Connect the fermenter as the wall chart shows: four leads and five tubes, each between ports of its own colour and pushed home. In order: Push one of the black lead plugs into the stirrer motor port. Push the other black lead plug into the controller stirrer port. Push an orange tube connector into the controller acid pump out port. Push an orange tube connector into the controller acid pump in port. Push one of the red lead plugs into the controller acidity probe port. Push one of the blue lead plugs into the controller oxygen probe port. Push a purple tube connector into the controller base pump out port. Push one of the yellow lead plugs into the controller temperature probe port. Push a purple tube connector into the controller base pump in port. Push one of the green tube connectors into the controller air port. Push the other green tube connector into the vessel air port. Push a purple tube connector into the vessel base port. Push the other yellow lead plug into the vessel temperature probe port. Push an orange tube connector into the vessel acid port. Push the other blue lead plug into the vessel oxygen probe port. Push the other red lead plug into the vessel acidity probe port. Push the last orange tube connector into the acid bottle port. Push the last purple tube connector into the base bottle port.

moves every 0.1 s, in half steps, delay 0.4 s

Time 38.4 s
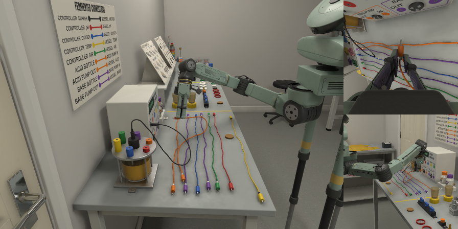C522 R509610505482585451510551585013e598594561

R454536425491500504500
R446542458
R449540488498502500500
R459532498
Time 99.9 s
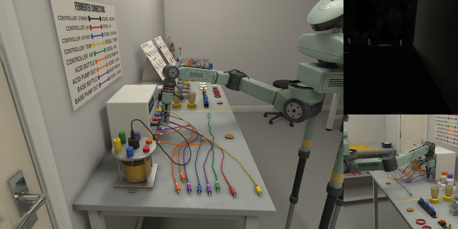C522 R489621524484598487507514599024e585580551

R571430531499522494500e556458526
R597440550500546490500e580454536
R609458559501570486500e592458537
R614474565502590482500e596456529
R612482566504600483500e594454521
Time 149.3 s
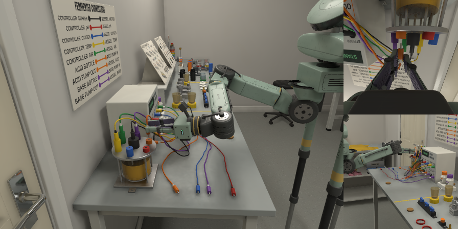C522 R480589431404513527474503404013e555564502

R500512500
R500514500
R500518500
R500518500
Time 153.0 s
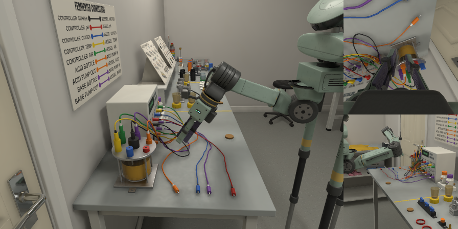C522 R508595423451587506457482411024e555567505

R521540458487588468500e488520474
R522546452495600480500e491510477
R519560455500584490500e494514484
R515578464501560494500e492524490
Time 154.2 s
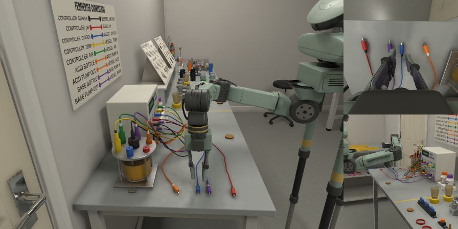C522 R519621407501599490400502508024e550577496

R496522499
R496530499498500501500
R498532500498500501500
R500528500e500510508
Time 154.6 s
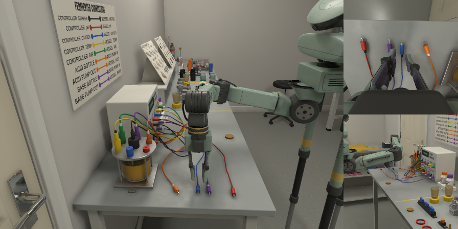C522 R519622407501599489400501507024e550578496

R500524502e501504506
R500516500
R500510500500500500476
hold
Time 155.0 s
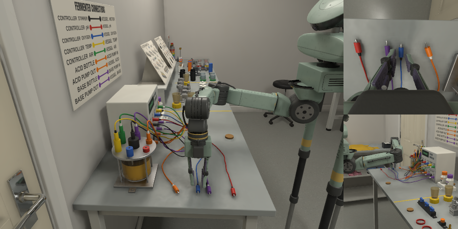C522 R518628407499599487400500508024e550581498

hold
R500502500
hold
hold
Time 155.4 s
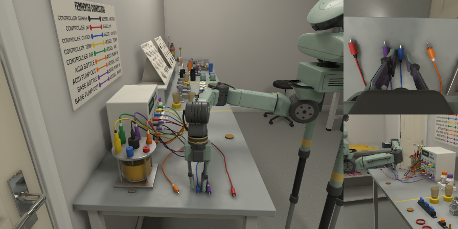C522 R518631407499599487400500508023e550582499

hold
R500482500
R500456500
R491430496503496505500
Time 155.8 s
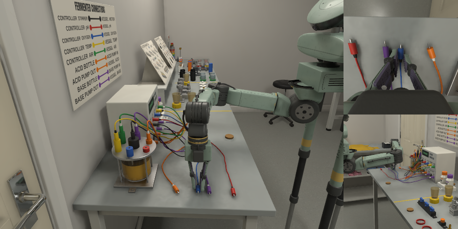C522 R518631407499599488400500508013e550582499

R477418494507492512500e505446470
R464422489517484523500e507434452
R461440491527476533500e509436447
R459454490534470539500e511442445
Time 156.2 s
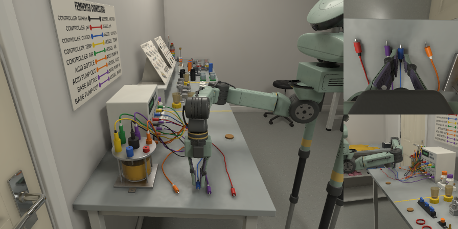C522 R518625407499599487400500508013e550580498

R461460491538468538500e515446446
R465464492541470537500
R467464492542470537500
R466466494543472533500
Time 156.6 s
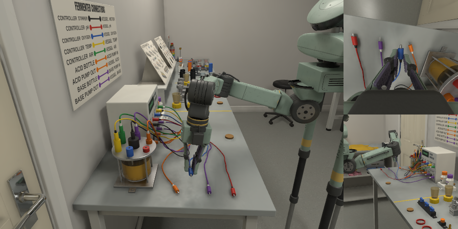C522 R510610405479598503403480489013e552566487

R468468494546474532500
R469468492548476530500
R471468493549478528500e519474445
R471466493552480525500e520478443
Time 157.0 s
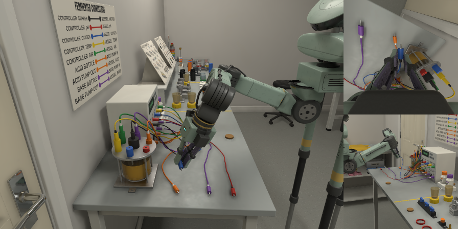C522 R504603404457588520413465465013e554559479

R469464492554482525500e520484443
R469464491554484523500e518492443
R467462492556488522500e518498445
R461460493557490520500e515504446
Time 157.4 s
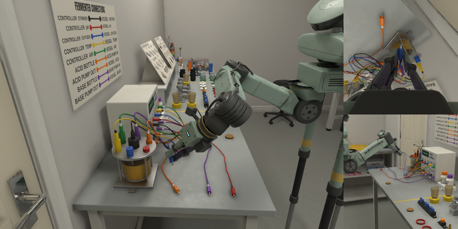C522 R498597402436567538428466440013e558554468

R454460495557492520500e505520454
R439468506545494517500e494528474
R421478522530498511500e481540495
R415492535515498506500e476538515
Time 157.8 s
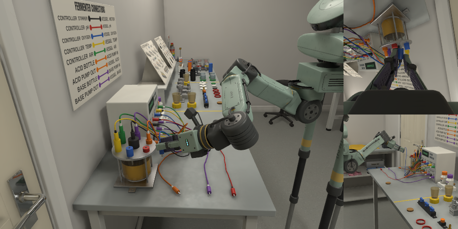C522 R491589401424538552439484423013e562552456

R426510542e478530523
R441516539e484516523
R455516532
R475510519
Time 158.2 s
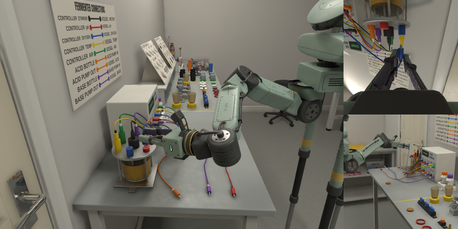C522 R477582403420515558441500419013e561557450

hold
hold
R500500500
hold
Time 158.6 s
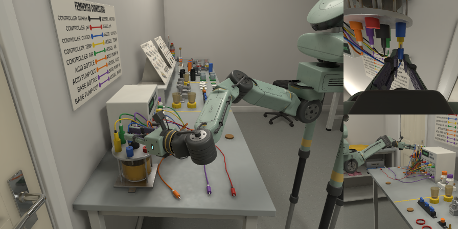C522 R466585410419513557442501418013e558561453

hold
R500504500502500500500
R500508500
R500512500502500499500
R500512500
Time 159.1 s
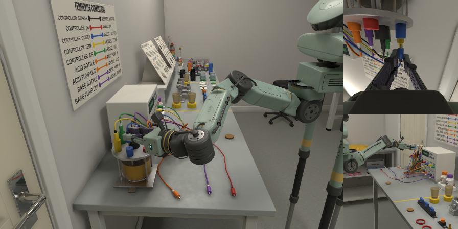C522 R466585411419514557442501418013e557562454

R500512500
R500514500
R500514500
R500512500
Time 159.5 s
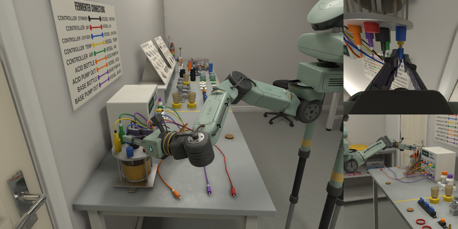C522 R466587411419513557442502418013e557562454

R500514500
R500518500
R500520500500500498500
R498524500
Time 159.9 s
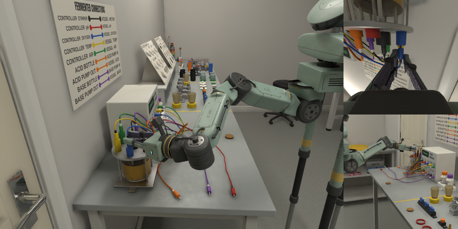C522 R466589411419513557442502418013e557564454

R498526500
R498530500
R498526500
R498532500
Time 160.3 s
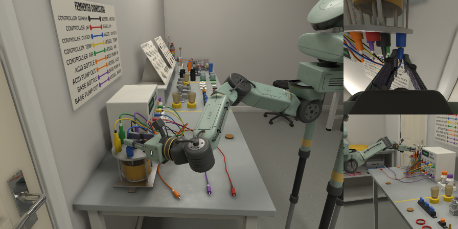C522 R466590411419511557442502418013e556564454

R498536500
R496504499499500496500
hold
hold
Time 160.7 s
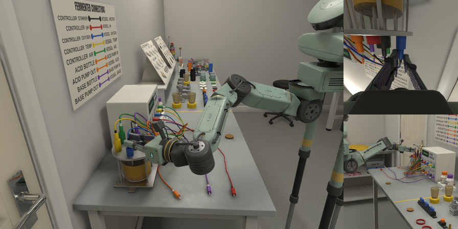C522 R466591411419510558442502418013e556566454

hold
hold
hold
R500500500500500500500
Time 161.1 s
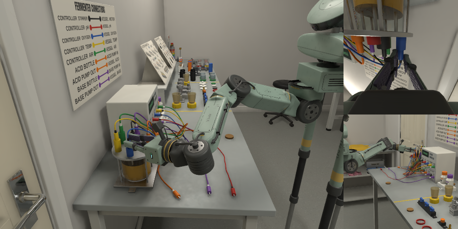C522 R466592411419512558442503419013e556566454

hold
hold
hold
R500500500500500500511
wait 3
R505500495
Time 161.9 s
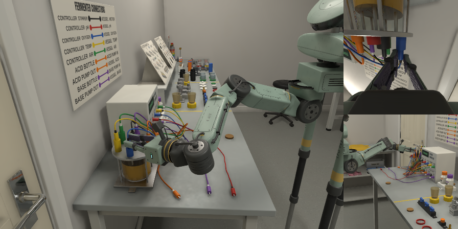C522 R466592411419512558442503419013e556566454

R526494479499500498500
R551488461497498495500
R574488448489498485500
R584492442479498474500
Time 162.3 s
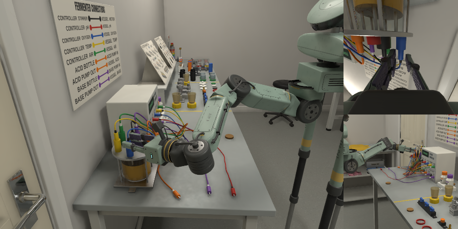C522 R466592411419512558442503419024e556566454

R577496445468498461500e514474495
R565502452458498453500
R556504462451502449500
R553508470446506452500
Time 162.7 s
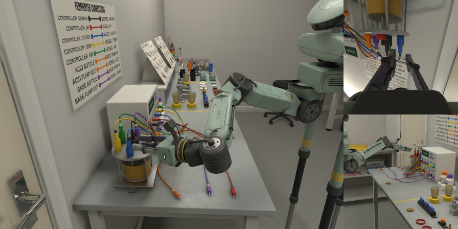C522 R477590402420520556443502418024e557563452

R551510475445510454500
R555510478445514454500
R555512486445518454500e484512533
R556514491447522454500e482518541
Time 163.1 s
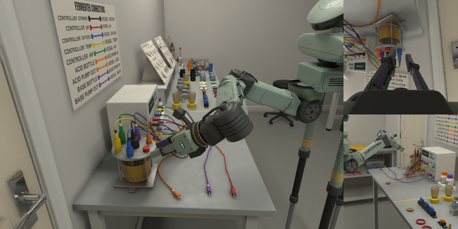C522 R490590393432559543443495418024e559559452

R558520500450528451500e478530548
R562522507453534449500e477534560
R568526516458544453500e479530577
R578530525465554459500e482530590
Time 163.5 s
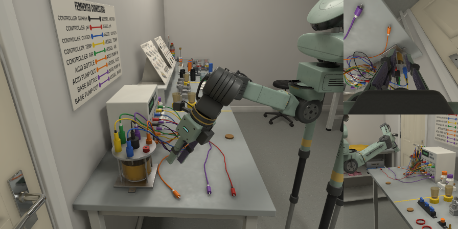C522 R502592389459589520432485428024e556561458

R595538533476564470500
R606544540488572481500
R609546541497568487500e499522580
R606554540498558489500e503514571
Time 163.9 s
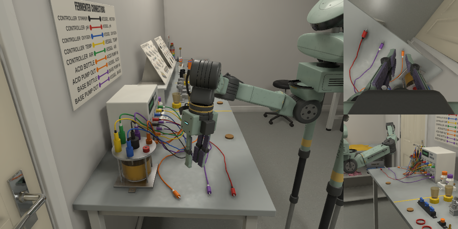C522 R515597391491599495412490453024e552567470

R581564532500538492500e501524554
R555572521501518494500e498534534
R526570510501506496500e496536517
R507554504500502498500
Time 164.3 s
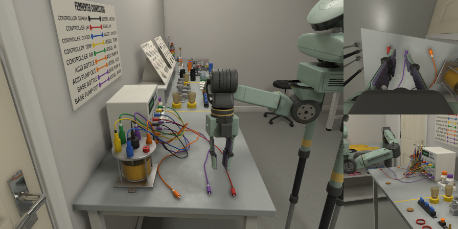C522 R537605398498599489400498498024e550572488

R502530500
R500512500
hold
hold
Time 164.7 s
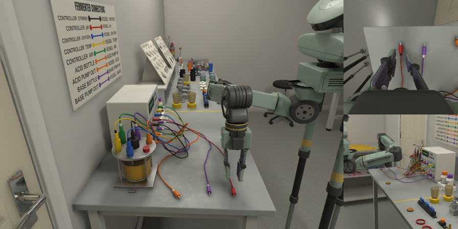C522 R546619402499599489401500511024e550578496

R500512500500498502500
R500526500498496501500
R500534502
R500532502
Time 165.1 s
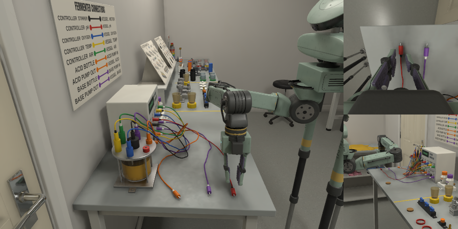C522 R546622402500599489401501511024e550580497

R500526500
R500520500
R500516500
R500510500500500500476
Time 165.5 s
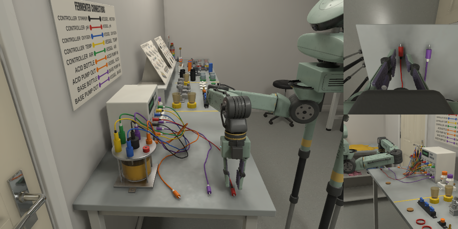C522 R546627402499599488400500509024e550583498

R500504500
hold
hold
hold
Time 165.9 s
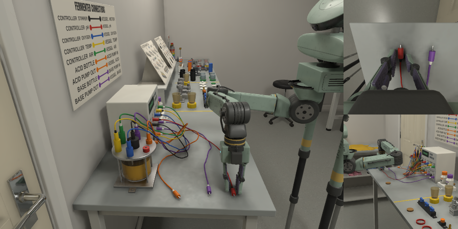C522 R546631402499599488400500509024e550586498

hold
R500496500
R500474500e502478499
R496446499501498502500
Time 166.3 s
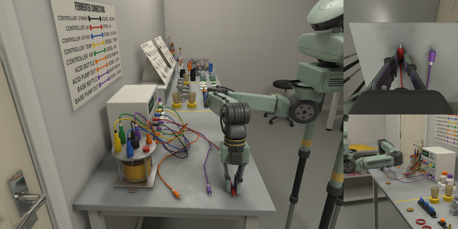C522 R546631402499599488400500509013e550586498

R480424499504492509500
R463420501508482518500
R450432502518470529500
R449450500524458537500e510436465
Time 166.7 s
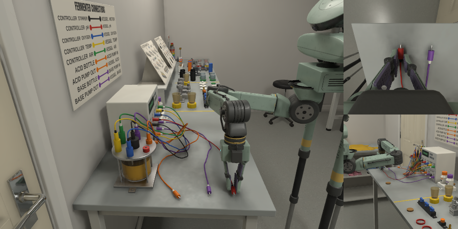C522 R546627402499599488400500509013e550584498

R451466500529454540500
R452468501533454541500
R456470504538456538500
R458470502541458537500
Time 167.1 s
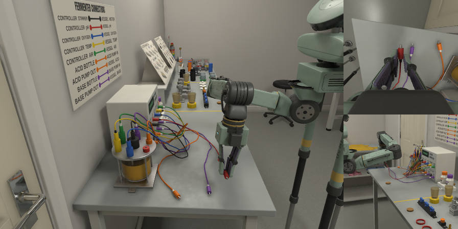C522 R538613402486599495401486493013e551574494

R458472502543460533500e519450465
R460472503546462532500
R460470505550464531500
R459470507552468531500
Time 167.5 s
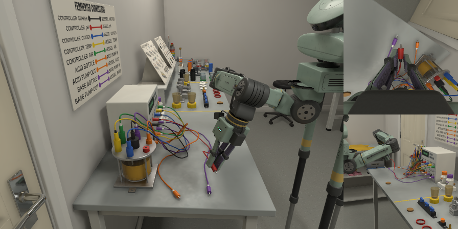C522 R529606403459591510416467456013e553563487

R457470506555472530500e513476462
R457468506555476530500e507490463
R453466505554484532500
R449464508551490535500
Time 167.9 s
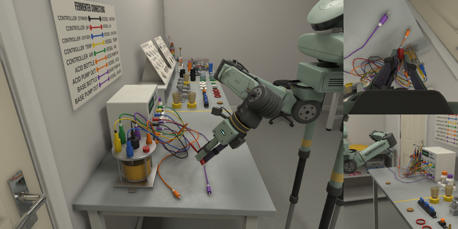C522 R520600403436573524439471426013e557554480

R439460512544498539500
R430460516533502541500e500504473
R414470524523504532500e489520493
R403484534512504519500e484526515
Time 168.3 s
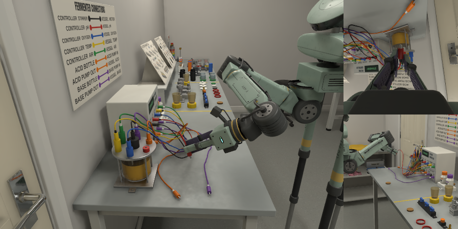C522 R511593405419546537455493411013e559550472

R408500540503502511500e478536530
R421514538501498504500e477536536
R439518533
R455514524
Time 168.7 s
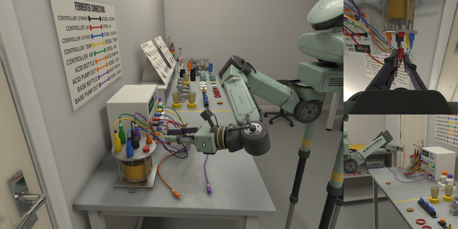C522 R495586409412516546454502411013e560550467

R479508511
R491504504498500500500
R500502500
hold
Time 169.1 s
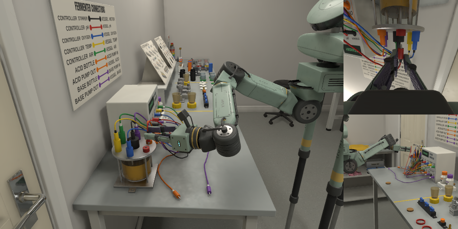C522 R481588416412513546454502411013e556556472

hold
hold
hold
R500504500502500500500
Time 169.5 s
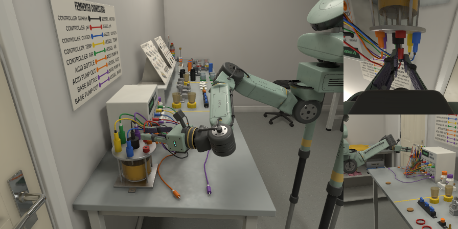C522 R479589417412513546454501411013e555558473

R500508502504500501500
R500512500504500499500
R500512500
R500512500
R498512501
R500514500
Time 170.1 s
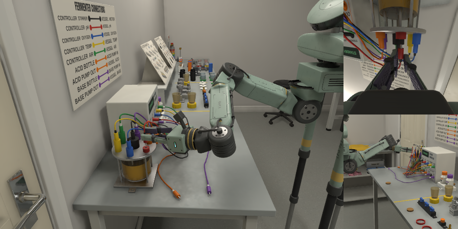C522 R479590417412513546454502411013e555558473

R500514500
R500516500500500500500
R500516500
R500520500
